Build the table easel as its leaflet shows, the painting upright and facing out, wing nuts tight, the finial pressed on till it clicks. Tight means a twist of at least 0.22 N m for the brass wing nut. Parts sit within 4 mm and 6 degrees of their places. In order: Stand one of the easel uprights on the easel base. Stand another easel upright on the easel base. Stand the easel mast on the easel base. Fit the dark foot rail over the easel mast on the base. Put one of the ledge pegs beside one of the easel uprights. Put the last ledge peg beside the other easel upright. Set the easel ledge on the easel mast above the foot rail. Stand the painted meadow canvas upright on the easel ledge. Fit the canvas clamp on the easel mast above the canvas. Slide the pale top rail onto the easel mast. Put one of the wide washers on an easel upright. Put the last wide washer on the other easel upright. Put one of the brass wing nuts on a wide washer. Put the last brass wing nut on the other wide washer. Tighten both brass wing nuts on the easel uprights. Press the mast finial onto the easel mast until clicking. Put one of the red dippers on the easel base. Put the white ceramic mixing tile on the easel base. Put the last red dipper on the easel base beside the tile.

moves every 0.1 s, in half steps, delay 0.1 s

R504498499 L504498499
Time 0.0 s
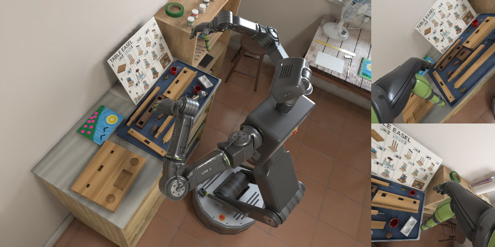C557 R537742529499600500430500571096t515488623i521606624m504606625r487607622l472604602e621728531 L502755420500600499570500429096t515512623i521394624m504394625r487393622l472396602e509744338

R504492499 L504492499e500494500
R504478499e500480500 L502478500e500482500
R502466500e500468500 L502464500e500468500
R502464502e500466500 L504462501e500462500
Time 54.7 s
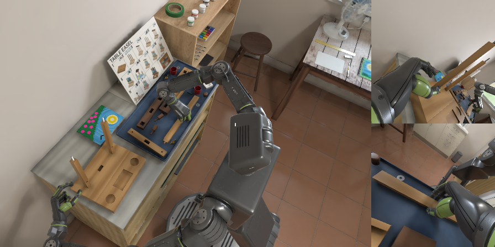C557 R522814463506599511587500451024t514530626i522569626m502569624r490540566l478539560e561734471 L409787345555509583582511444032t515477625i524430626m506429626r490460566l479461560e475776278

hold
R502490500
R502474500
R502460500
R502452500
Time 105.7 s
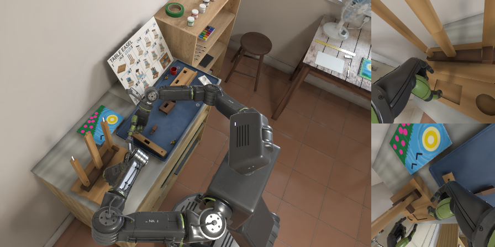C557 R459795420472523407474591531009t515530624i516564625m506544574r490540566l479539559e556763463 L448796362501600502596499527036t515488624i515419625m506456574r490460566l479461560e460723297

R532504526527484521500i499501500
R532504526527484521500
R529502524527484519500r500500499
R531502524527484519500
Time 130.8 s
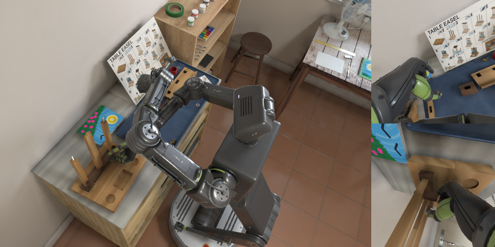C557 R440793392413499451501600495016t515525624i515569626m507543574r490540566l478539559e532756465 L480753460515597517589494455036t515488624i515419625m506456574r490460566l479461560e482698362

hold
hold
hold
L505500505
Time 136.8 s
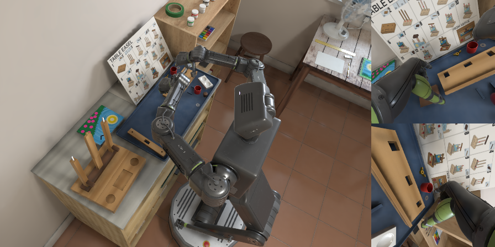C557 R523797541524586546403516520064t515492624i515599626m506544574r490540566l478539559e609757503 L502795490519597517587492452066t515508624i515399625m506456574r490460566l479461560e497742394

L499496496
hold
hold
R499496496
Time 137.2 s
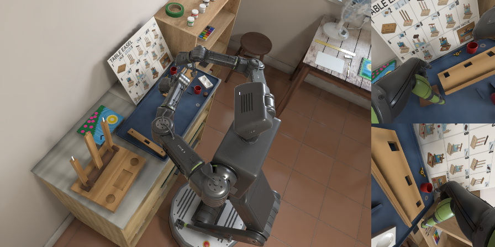C557 R523797541524585546403516520064t515492624i515599626m506544574r490540566l478539559e609757503 L502795490518597517587492452066t515508624i515399625m506456574r490460566l479461560e497742394

L499498496
L499498494
hold
hold
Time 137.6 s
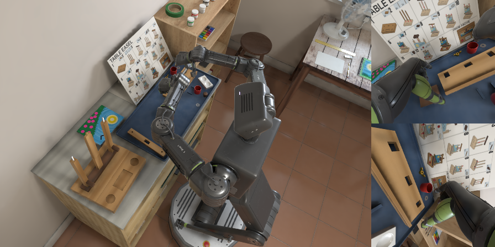C557 R523797540524585547403516520064t515492624i515599626m506544574r490540566l478539559e609757503 L501795490518597517587492452066t515508624i515399625m506456574r490460566l479461560e496742394

hold
R513506508493514505500 L511520505501500494500
R527514519485526508500 L517540510501500490500
R533516522483530508500 L515538508501500492500
R533516520485530508500 L510524503501502496500
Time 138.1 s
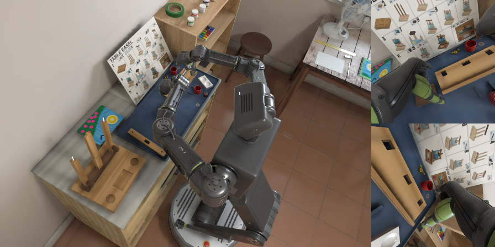C557 R527800543526589537406514531064t515492624i515599626m506544574r490540566l478539559e611757502 L504801492523596517587488452066t515508624i515399625m506456574r490460566l479461560e499747395

R528512514487526508500 L504510497
R523510509489520508500 L501500496
R517504506493514505500
R512502502496510503500
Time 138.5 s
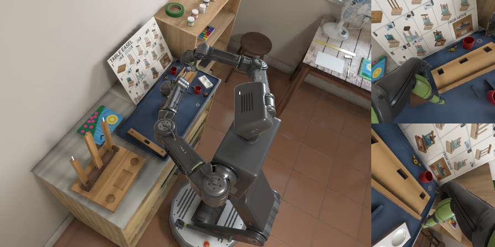C557 R532803546526594523412513546064t515492624i515599626m506544574r490540566l478539559e614756502 L505804492524595517586487451066t515508624i515399625m506456574r490460566l479461560e499748395

hold
R502498498
hold
hold
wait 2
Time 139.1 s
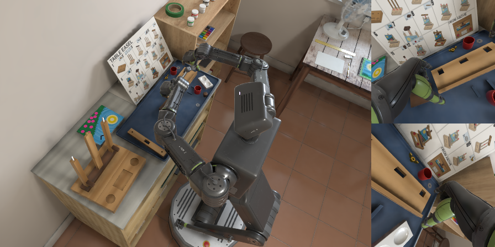C557 R533804547526594521414513549064t515492624i515599626m506544574r490540566l478539559e614756502 L505804492524595517586487451066t515508624i515399625m506456574r490460566l479461560e499748395

R500510498 L496510501500498500500
R500524498498500500500 L493522505
R500528498 L492522503
R500524498 L496510499e510518503
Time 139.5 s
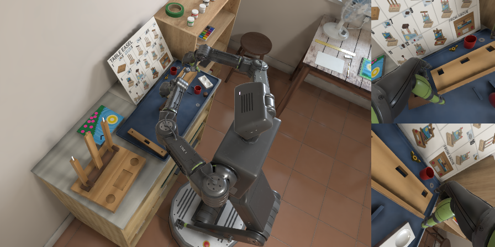C557 R533808547526594520414513548064t515492624i515599626m506544574r490540566l478539559e614758502 L503808493524595517587487452066t515508624i515399625m506456574r490460566l479461560e501750396

R502512498
hold
hold
hold
Rt500505500i500498500 Lt500494500i500506500
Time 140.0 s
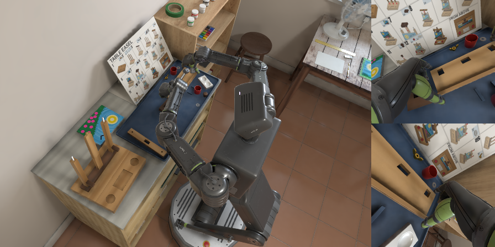C557 R533810547526594520414513549064t515492624i515599626m506544574r490540566l478539559e614758501 L503808493524595517587487452066t515508624i515399625m506456574r490460566l479461560e502752396

Ri500498500
Rt500504500 Lt500495500i500505500
Rt499500500i500506498 Lt500495500i500505500
Rt500505501i500502500m500500499 Lt500495500i500506500
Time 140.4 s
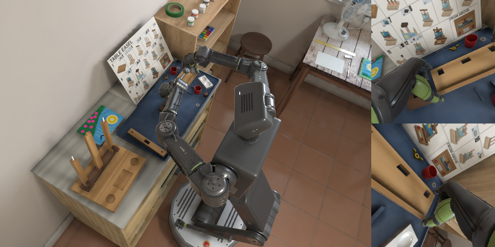C557 R533810547526594520414513549058t515496624i515595627m506544574r490540566l478539559e614758501 L503808493524595517587487452055t515501624i515406625m506456574r490460566l479461560e502752396

Rt500507501i500499500m500500497r500501498l501500498 Lt500495500i500505500
Rr500500497 Lt500495500i500505500
Rt500506501i500497501m500500497r500500497l501500497 Lt500495500i500505500
Ri500496501m500500497r500501497 Lt500495500i500505500
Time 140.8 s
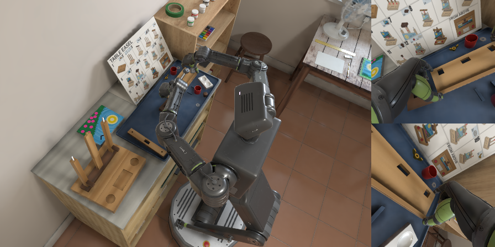C557 R533810547526594520414513549055t514500625i515596626m507544571r490540563l479539557e614758501 L503808493524595517587487452045t515494624i515414625m506456574r490460566l479461560e502752396

Rt501505500i500495501r500501498l500501498 Lt500495500i500505500
Rt501504500 Lt500496500i500505500
Rt501504500i500497500m500500499 Lt500496500i500505500
Rt501504500i501497500 Lt500496500i500505500
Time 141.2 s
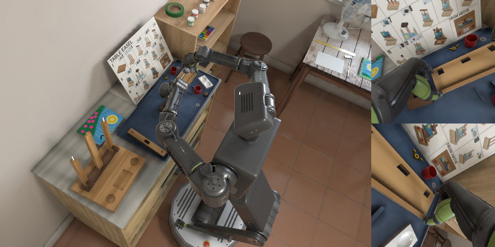C557 R533810547526594521414513549051t514502625i515594627m507544569r490541561l479540555e614758501 L503808493524595517587487452036t515489624i515420625m506456574r490460566l479461560e502752396

Rt501506500i501495500m500500499r500501499l500500499 Li500505500
Rt501508500i501493500m500500498r500501498 Lt500496500i500505500
Rt501509500i500491500r500501498l500501498 Lt500496500i500505500
Rt501510500i500491500m500501498r500501498 Lt500496500i500505500
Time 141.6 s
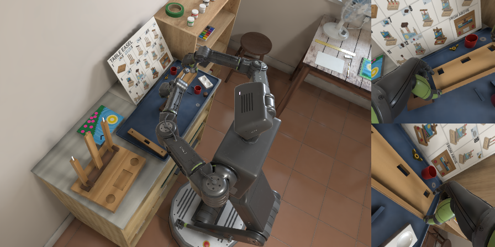C557 R533810547526594521414513549044t514507625i515588626m507544567r490542559l478540554e614758501 L503808493524595517587487452028t515484624i515426625m506456574r490460566l479461560e502752396

Rt501508500i500494500m500501498 Lt500496500i500505500
Rt501509500i500493500r500500499l500500499 Lt500496500i500505500
Rt502510500i501492500m500500499r500500499 Lt500496500i500505500
Rt502512499i501490500m500500499r500500498l500500499 Lt500496500i500505500
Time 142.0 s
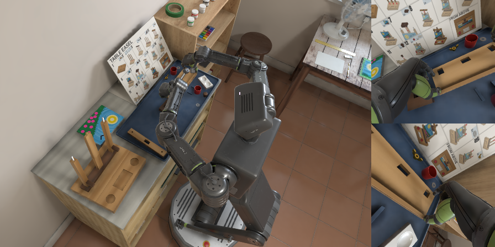C557 R533810547526594520414513549044t514507625i515588626m507545565r490542558l478541553e614758501 L503808493524595517587487452021t515480624i516432625m506456574r490460566l479461560e502752396

Lt500495500i500505500
Rm500500499r499501499l500501499 Lt500495500i500505500
Rm500500499 Lt500495500i500505500
Lt499495500i500505500
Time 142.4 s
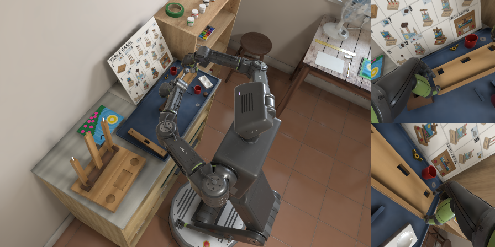C557 R533810547526594521414513549044t514507624i515588626m507545564r490543556l478542551e614758501 L503808493524595517587487452012t516474624i516438626m506456574r490460566l479461560e502752396

Lt499495500i500505500
Lt500495500i501506500
Lt500495500i501506500
Lt500495500i501506500
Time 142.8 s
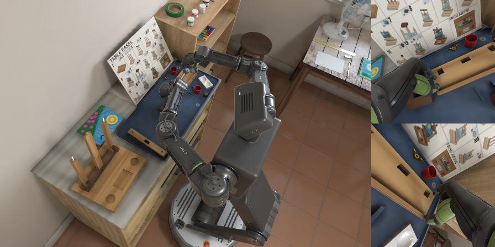C557 R533810547526594521414513549044t514507624i515588626m507545563r489543556l478542551e614758501 L503808493524595517587487452003t515468625i516445626m506456574r490460566l479461560e502752396

Lt500495500
Lt500495500i500503499
Lt500495500
R502498498 L500496498t500495500
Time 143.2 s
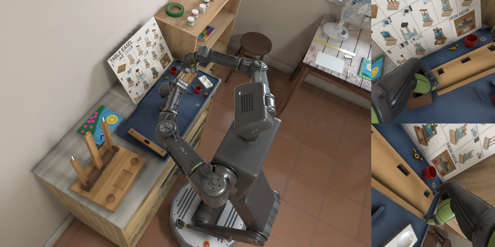C557 R533810547526594521414513549044t514507624i515588626m507545563r489543556l478542551e614758501 L503808493524595517587487452000t515462625i517449625m506456574r490460566l479461560e502752396

R502488498 L500486498
R500476498 L501474496t500495498i501505499m500500499l500500499
R500460498 L501460496t500495498m500500497r500500497l500500497
R501452496t500515498i500486497r500500499 L501452496i501506498
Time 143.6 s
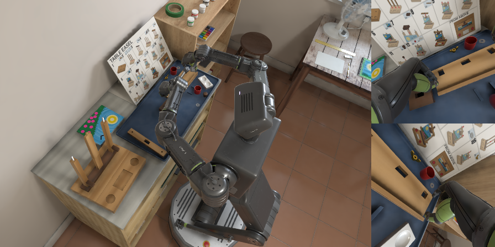C557 R533805547526594520414513548028t516518624i516579626m507545563r489543556l478542551e614757502 L503803493524595517587487452000t515460624i517449626m506456573r490460565l479461559e501749396

R503458496t499500500i499494499m500499511r501497510l501497508 L501460496m500500497r500500497l501500497
R501478496t499500501i499495500 L501478496m500500497r500499498l501499498
Rt500499501i500498501 Lr500499498
Ri500496500 Ll500499499
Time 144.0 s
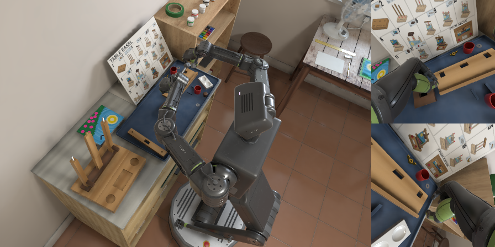C557 R533800547526594520414513549020t515522624i515571625m507543574r490540566l478539559e614755502 L503798493524595517587487452000t515460624i517449625m506456569r490459562l479460556e500747396

Rt500504500i500495500 Li501504499m500500499
Rt500504500i500495500
Rt500504500i500495500 L501496496
Rt500504500i500495500 Lt501496498
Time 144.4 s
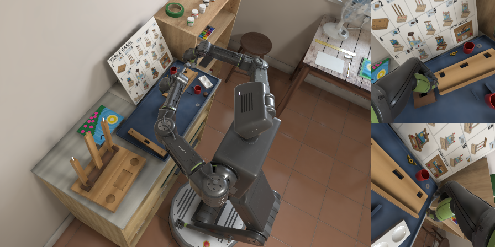C557 R533800547526594520414513549012t515527624i515565626m507544574r490540566l479539559e614755502 L503798493524595517587487452000t515460624i517449626m506456568r490459561l479460555e500747396

Rt500504500i501495500
Rt500504500i501495500
Rt500504500i501495500 Lt500496499
Rt499504500i500495500
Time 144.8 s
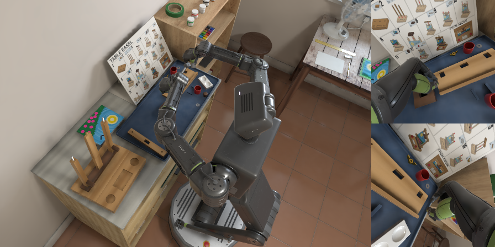C557 R533800547526594520414513549005t516531624i516558626m507544574r490540566l479539559e614755502 L503798493524595517587487452000t515461624i517450625m506456568r490459561l479460555e500747396

Rt499504500i500495500
Rt500504500i501494500 Li500503499
Rt500504500
R501500496t500489500i499513499 L499502496504500497500t500501500i500498501
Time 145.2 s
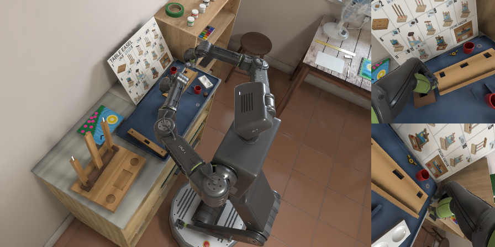C557 R533800547526594520414513549000t515536624i517552626m507544574r490540566l479539559e614755502 L503798493524595517587487452000t515461624i517450625m506456568r490459561l479460555e500747396

R503508496500502500500t500476500i498530500 L499510496509500495500t499520503i498478504m500500503r500500502l500500502
R505516495502504500500t500466500i498539499 L497516496511500494500t500540501i498456501m500500505r500501503
R505518495502506500500t500468500i499535499 L497518496513500494500t501543498i499453498m500500505r500501503
R503512496t500478500 L497516496513500492500t501528497m500500503r500500502l500500502
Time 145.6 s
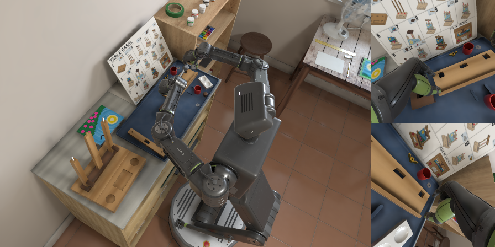C557 R534804546527594520415513551050t515502625i515592626m507544574r490540566l479539559e615756502 L503801493528593525586487451046t515496626i515413628m506456573r490460564l478460557e497751392

R501504496 L497516496511500492500i500484497r500500502
L497512496511500494500
L499508496508500497500l500501501
L499504496504500497500i500499500
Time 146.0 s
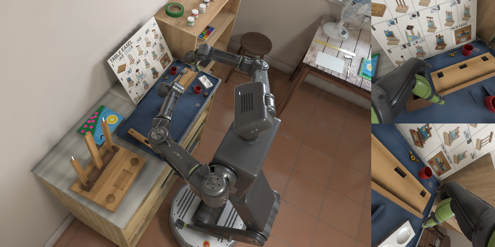C557 R534805546527594520415513551064t515493624i515601625m507544574r490540566l479539559e615756502 L502805493532589532586487450066t515508624i515398625m506456574r490460566l478460559e494755389

Lt500499500i500501500
L500498498502500500500l501500500
hold
hold
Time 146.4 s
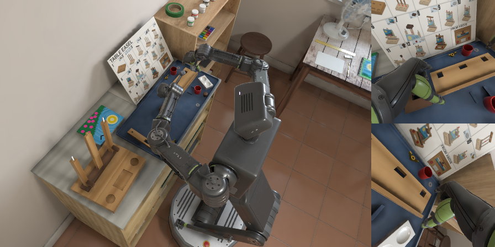C557 R534805546527594520415513551065t515492624i515601625m507544574r490540566l479539559e615756502 L502805493532589533586488450063t515507624i516403626m506456574r490460566l479461559e494756389

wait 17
L499498496
hold
hold
hold
R500510498 L501510496
R500522498500500502500 L501522496
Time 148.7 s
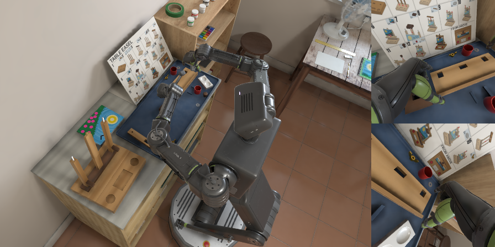C557 R534806546527594520415513551065t515492624i515601625m507544574r490540566l479539559e614757502 L502806493532589533586488450063t515507624i516403626m506456574r490460566l479461559e494756388

R500526498 L500524498
R502520498 L500522498
R501518496 L502518498
R501514496 L501514496
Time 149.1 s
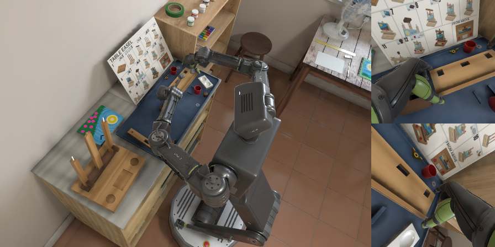C557 R534811546526594520415512551065t515492624i515601625m507544574r490540566l479539559e615758501 L501812493532589533586488450063t515507624i516403626m506456574r490460566l479461559e495759388

R500506498 L501508496
R500500498 Li500495498
Li499494498
hold
